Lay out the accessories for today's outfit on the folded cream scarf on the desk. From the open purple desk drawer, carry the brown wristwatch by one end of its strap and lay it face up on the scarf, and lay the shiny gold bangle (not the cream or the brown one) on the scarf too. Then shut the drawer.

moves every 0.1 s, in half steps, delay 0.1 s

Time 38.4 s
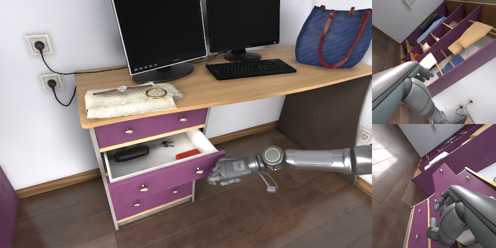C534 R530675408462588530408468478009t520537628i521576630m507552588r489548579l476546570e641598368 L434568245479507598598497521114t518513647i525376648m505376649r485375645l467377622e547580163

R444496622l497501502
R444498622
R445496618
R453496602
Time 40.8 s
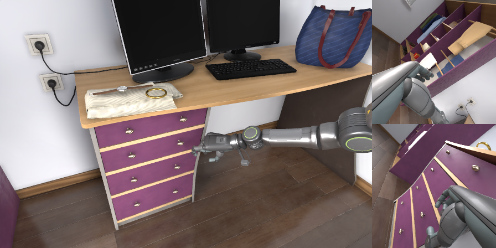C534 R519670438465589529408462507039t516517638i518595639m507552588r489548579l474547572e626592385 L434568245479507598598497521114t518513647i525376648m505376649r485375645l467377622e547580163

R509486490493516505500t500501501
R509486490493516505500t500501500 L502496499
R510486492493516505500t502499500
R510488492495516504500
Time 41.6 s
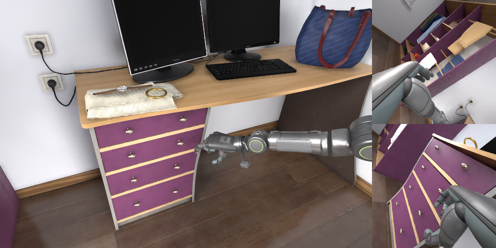C534 R522666435466590529413459527043t518514644i517598644m507552588r489548579l475546571e632595379 L434567245479507598598497521114t518513647i525376648m505376649r485375645l467377622e547580163

R512488491493518505500
R513486489491522505500
R513482489491524505500
R516480485488530507500
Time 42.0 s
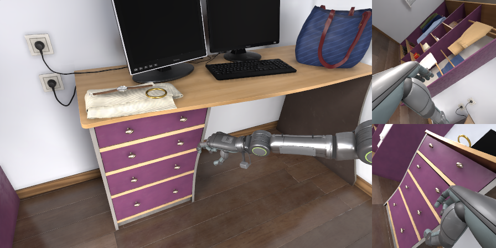C534 R523664433467590528418458538043t518514644i517598644m507552588r489548579l475546571e635596375 L434567245479507598598497521114t518513647i525376648m505376649r485375645l467377622e547580163

R519476482487536509500
R521474481485540510500
R521472481485540510500
R520476484488534507500
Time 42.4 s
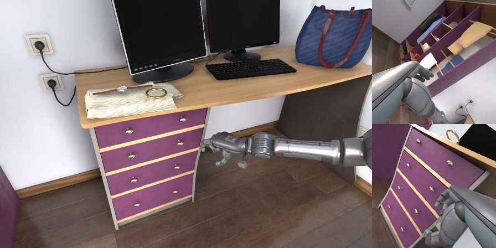C534 R526660430468591528429458557043t518514644i517598644m507552588r489548579l475546571e638598369 L434567245479507598598497521114t518513647i525376648m505376649r485375645l467377622e547580163

R515480488491526505500
R510488492495518504500
hold
hold
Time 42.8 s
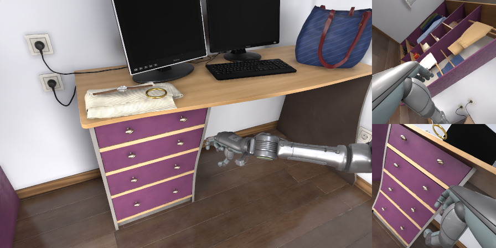C534 R529657428469591527442459571043t518514644i517598644m507552588r489548579l475546571e639599364 L434567245479507598598497521114t518513647i525376648m505376649r485375645l467377622e547580163

hold
hold
hold
hold
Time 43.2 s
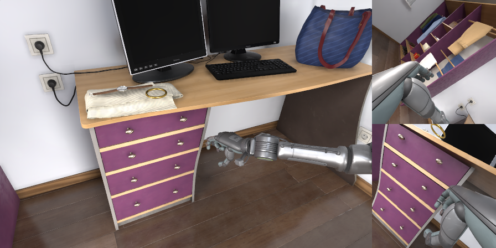C534 R529657428469591527443459572043t518514644i517598644m507552588r489548579l475546571e639599363 L434567245479507598598497521114t518513647i525376648m505376649r485375645l467377622e547580163

hold
hold
hold
hold
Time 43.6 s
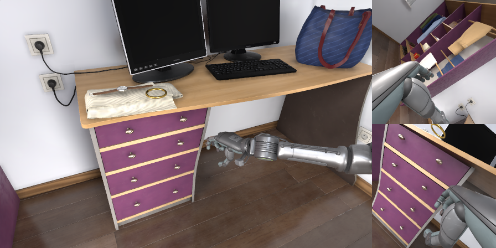C534 R529657428469591527443459572043t518514644i517598644m507552588r489548579l475546571e639599363 L434567245479507598598497521114t518513647i525376648m505376649r485375645l467377622e547580163

done
